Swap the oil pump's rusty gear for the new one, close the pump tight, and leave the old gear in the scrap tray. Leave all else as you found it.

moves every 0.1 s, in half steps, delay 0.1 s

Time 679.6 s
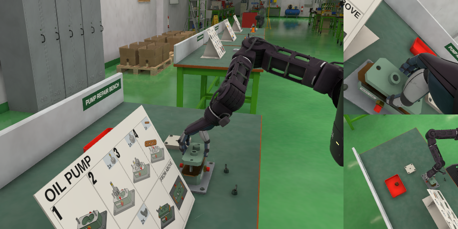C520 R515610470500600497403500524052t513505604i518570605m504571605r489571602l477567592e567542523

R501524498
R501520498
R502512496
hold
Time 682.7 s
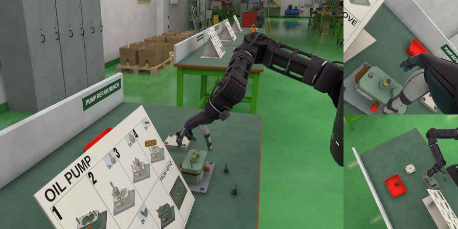C520 R515604470500600500403500526081t513491604i520587605m505587606r491538578l481543585e568538521

Ri500501500l500497475
Rr500500498l500501491
Rr500500496
R511498492t500515501i500488501m500488499e500492496
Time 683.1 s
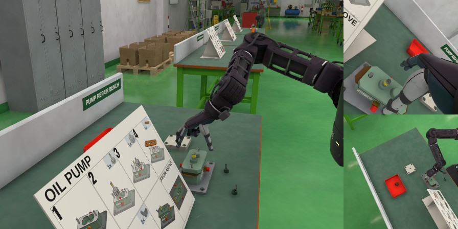C520 R515604470500600500403500526081t513490603i520589604m505589606r492534559l482532551e568538521

R527500480r500500497e499478486
R548502467i500487501m500489500e497460471
R568502455i500496500m500495500e495450459
R580506445t500504500e492446439
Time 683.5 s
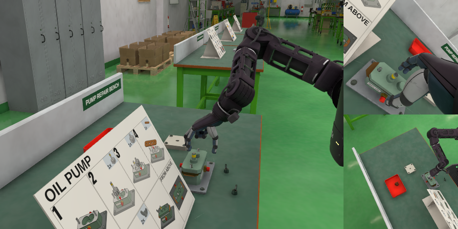C520 R523605465500600500403500526060t513504604i520576606m505577605r492534556l482532551e567533518

R583516443500504500500t499500500i500499500m500497500e486450417
R574532443501510498500t500499500m500498500e473480412
R557548445501516498500e464506403
R541552454500518500500e466516407
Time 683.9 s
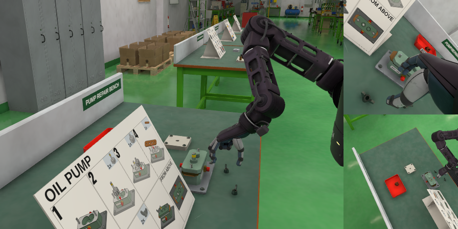C520 R539610453500600500405500531057t512505604i520575606m505574605r492534556l482532551e564524502

R524540468500514500500e476526439
R515524481500508500500e482532474
R507510492e491518495
hold
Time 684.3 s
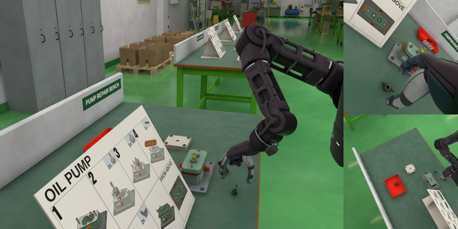C520 R544617447499600500408499539058t513504604i520575606m505574605r492534556l482532551e558529489

hold
hold
R500504500t500513500i500490499m500488500
R500510500501502498500
R501512498t500512500i500490500m500488500
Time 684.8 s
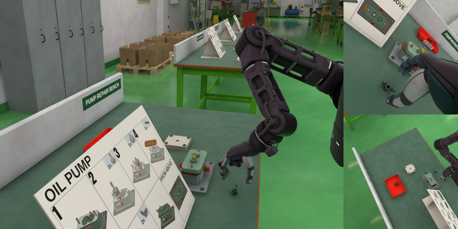C520 R544618447500600500408500539047t513509605i520570605m505569605r492534556l482532551e557530489

R501510498500502500500t500501500i500499500m500499500
R501510498t501509499i500494500m500496499r500500498l500501498
R500510500t500503500m500497500r500500499l500501500e493518508
R500510500500502500500i500495500r499500500
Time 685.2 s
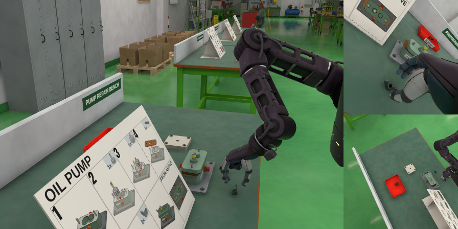C520 R544620447500600500409500540031t513519604i520563605m505562605r492534555l482533550e556532488

R500510500t500503500m500498500r500500501l500500501
R501514498t501514497i499493499m500493498r500500499l500500498
R501518498t500504499i500498499m500498499r501500500l500500499e493524501
R501524498t499497500i501500500m500501500l501500500
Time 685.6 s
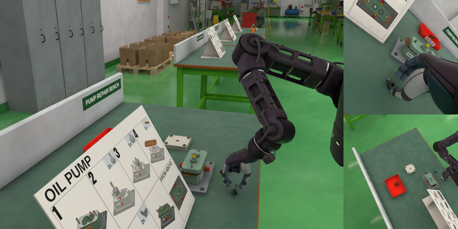C520 R544623447500600500409500541017t513527603i519556605m505556604r492534555l482533549e555536489

R501530498i501503501r500500501l500500501
R501520498m500502501
Rt500497501
hold
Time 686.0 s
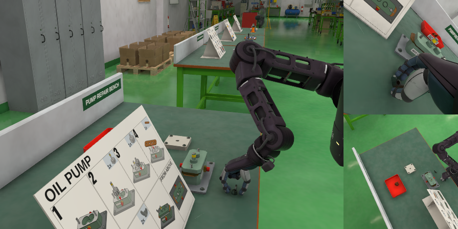C520 R544628447500600500409500541026t512520604i520558605m505558605r492534555l482533550e554541488

hold
R501500498t500506500i500494500m500496500
hold
Rt500506500i500494500m500495500
Rt500505500i500494500m500495500
Rt500504500i500494500m500495500
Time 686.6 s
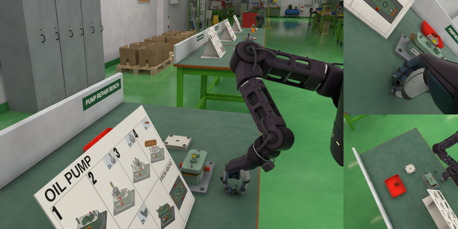C520 R544628447500600500409500541016t512525605i520553606m505555605r492534555l482533550e554541488

Rt500505500i500494500m500495500
Rt500501499i499498499m500495500
Rm500495500
Rt501506498i499496498m500499499
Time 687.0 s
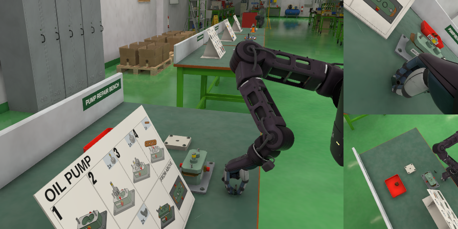C520 R544628447500600500409500541010t512527605i521549606m505550606r492534555l482533550e554541488

Rt501512497i499494498m500498498r500500498l501500498
Rt501510498i500495499m500500499
Rm500498499r500500497
R500494500i499495499l500500498
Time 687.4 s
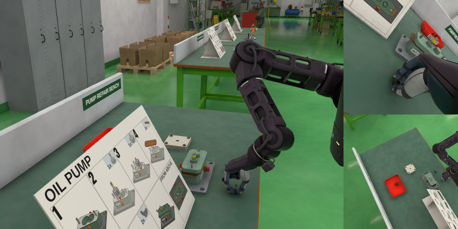C520 R544628447500600500409500541009t512528604i520548605m505549605r492534554l482533549e554541488

R500486500r500500498l500500498
R501484498
Rm500496498r500500498l500500498
hold
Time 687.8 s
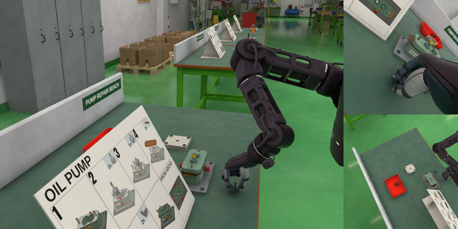C520 R544625447500600500409500541008t512528605i520548606m505550605r492533552l482533546e554539489

Rr500501498l500501498
hold
R498488499500498500500e505482498
R493468501500494500500t501509497r500501499e514452499
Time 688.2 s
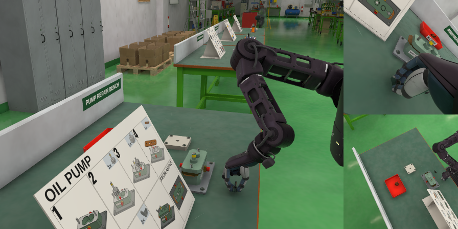C520 R544625447500600500409500541008t512528605i520548606m505549605r492534550l482534545e554540489

R486446504500490500500i499495498e526432512
R480428507500486500500l500501499e535430528
R465428510500486500500r499501499e535442540
R446444516500488500500e527468547
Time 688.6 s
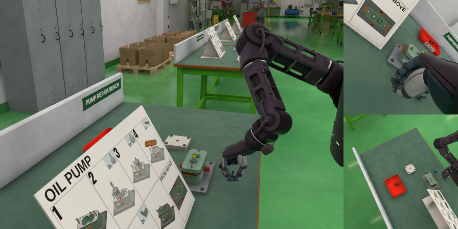C520 R541615448500600500406500535008t512528604i521548606m505550605r492535549l482534544e559527492

R429464521500492500500e515496547
R420482525t502510498r500500499e505510537
R418492526m500495498e497524530
R420496525e493540535
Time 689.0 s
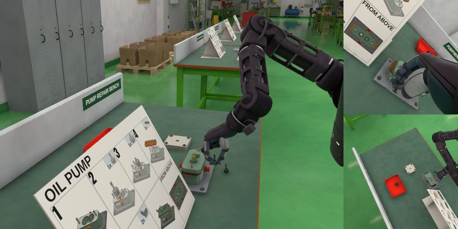C520 R526606453501600500404501529008t512528604i521547605m505550605r491536548l482535543e563524501

R439504519e490544527
R464518512e489536512
R486520504
hold
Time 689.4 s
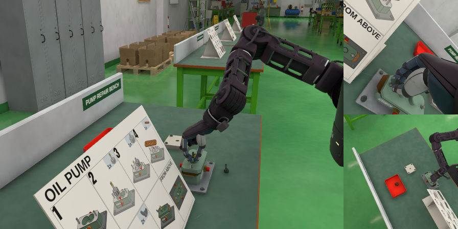C520 R513608458501600500404501529008t512528605i521547605m506550605r491535548l482535543e561532506

R502502496
hold
hold
R501498498500506500500
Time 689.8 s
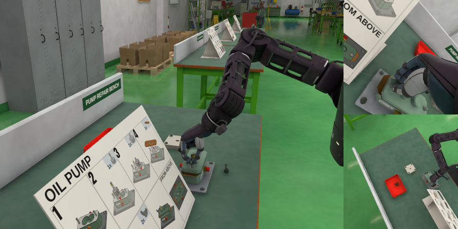C520 R513609458500600500404500529008t512528605i521547605m506550605r491535548l482535543e561533506

R501498498499510502500
R502500496497512501500t503510497r500501499l500500499
R502500496497514501500
R501500498497514501500
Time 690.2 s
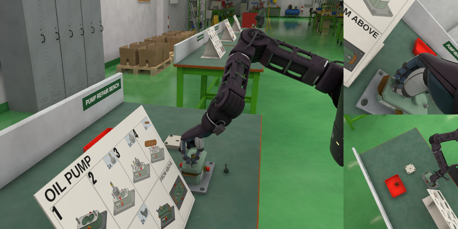C520 R512609457500600498407500538008t512528605i521548606m506550605r492536547l482535543e560534505

R502500496500512500500
R502502496500510500500
R501504498499508502500
R501508498
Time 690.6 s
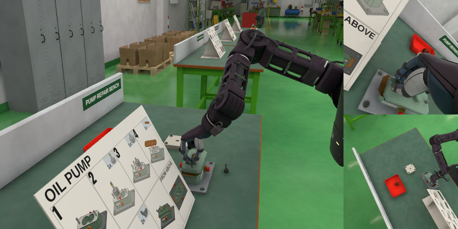C520 R512609457499600498410500544008t513528605i521548606m506550605r492536547l482535542e559534503

R503508499500502500500
R501506498
hold
hold
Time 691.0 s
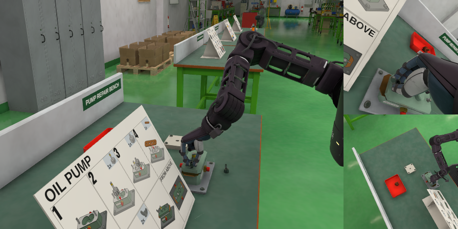C520 R513611457499600497411500545009t513528605i521548606m506550605r492536547l482535542e559535503

hold
Rt501505499i499498500m500497499
Rt499500500i500499500m500499500
Rt500498500i500502500m500502500
Rt500496500i500504500m500504500
Rt501492499i501512499m500510499r500500501l500500501
Ri500510500m500508500r500497503l501498504
Rt500496499m500505500r500499504l500499503
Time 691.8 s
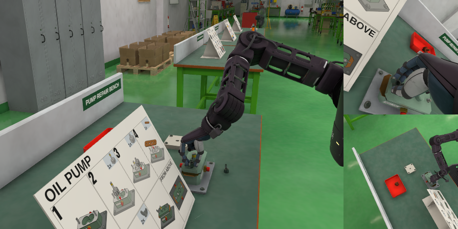C520 R512611457499600497411500545017t512524605i521552606m506554605r492536547l481535542e559535503

Rt500499500i499502500r500497504l501498505
R504488497r500500505
R504466497l501499503
R515458506
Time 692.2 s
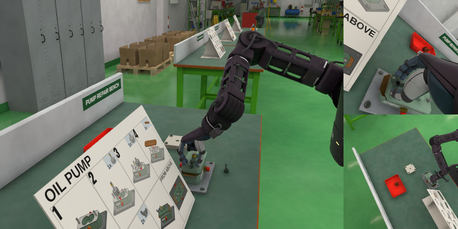C520 R513610457499600497411500545027t513520604i520559605m506559605r492533552l482533548e559535503

R541468517r500500502l500500501e524462522
R568484530l500500501e533450523
R589500541e537458536
R595514547501494498500e535480549
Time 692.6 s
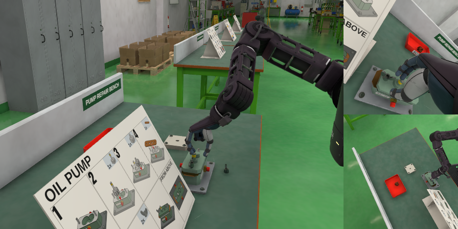C520 R520604461499600497411500545027t513520605i520559605m506559605r492534555l482533549e564527507

R588524548501486498500e532500558
R567532543501476498500e529516559
R539536533503468499500e524528556
R521536525504464497500e522536553
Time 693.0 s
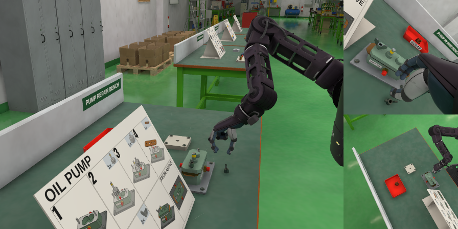C520 R538608471499600497407500536027t513520605i520559605m506559605r492534555l482533550e571526519

R514534521504464497500e523540554
R512530516503470499500e522540551
R509522512502478501500e520534538
R505512507502486501500e514520524
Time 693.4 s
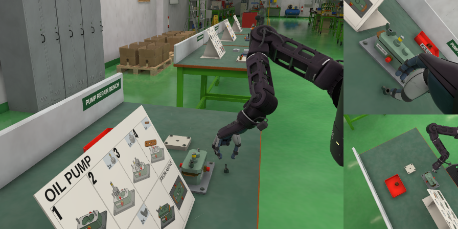C520 R542616476500600500401500511027t513520605i520559605m506559605r492534555l482533550e576534530

Re506508510
hold
hold
hold
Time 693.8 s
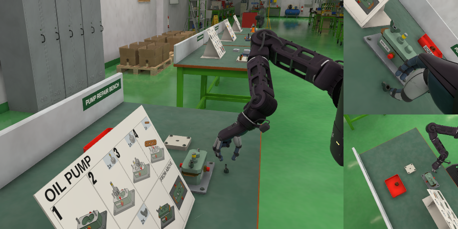C520 R542617478500600500400500505027t513520605i520559605m506559605r492534555l482533550e578537533

R501522498498494499500e502532513
R501546498498490499500e500560521
R500552500500492500500e500572521
R501542498e500562513
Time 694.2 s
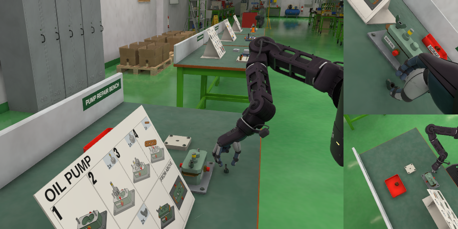C520 R542623478500600500400500501027t513520605i520559605m506559605r492534555l482533550e578543535

R501524498
R502508496
hold
hold
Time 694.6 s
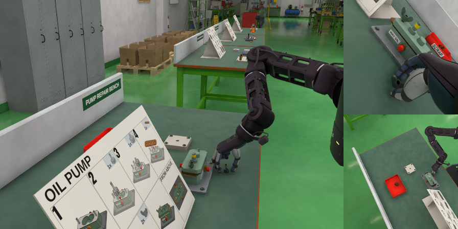C520 R542628478500600500400500500026t512520604i520559605m506559605r492534555l482533550e577551536

Rt500505500i500495500m500495500
hold
Rt500505500i500495500
Rt500505500i500495500m500495500
Rt500505500i500495500m500495500
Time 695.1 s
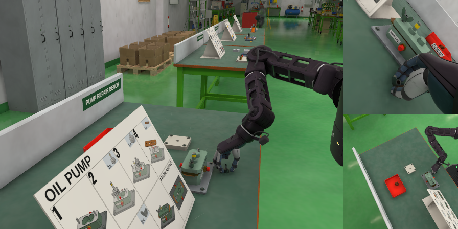C520 R542628477500600500400500500018t512524605i520554605m506554605r492534555l482533550e577551536

Rt500505500i500495500m500495500
Rt500505500i500494500m500495500
Rt500501500i500494500m499500500
Rt500505498i499498499m499498499
